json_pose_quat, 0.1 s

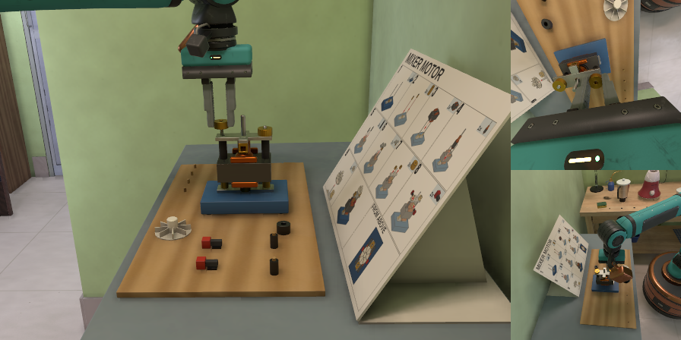R 678 314 166, 0 0 -100, -100 10 0, 22. Camera 691 -532 379, 5 94 -34, 100 -6 -3
{"arm": {"position": [0.678, 0.314, 0.166], "rotation": [0.002, -0.672, 0.741, 0.000], "gripper": 0.022}}

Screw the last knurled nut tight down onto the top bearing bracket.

{"arm": {"position": [0.677, 0.314, 0.160], "gripper": 0.000}}
